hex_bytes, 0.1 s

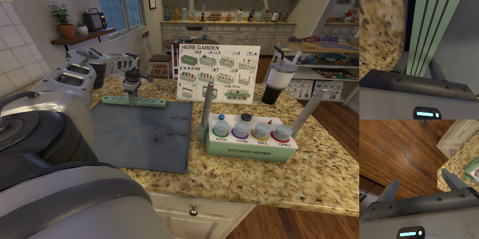R 466 98 -79, 0 100 0, -69 0 72, 110. L -248 407 647, -18 98 2, -12 0 -99, 52. Base. Head 46 40. Camera 438, 0 64 77, 100 0 0

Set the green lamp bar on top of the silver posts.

800800800800800800000860832748800800800A37800800800800800
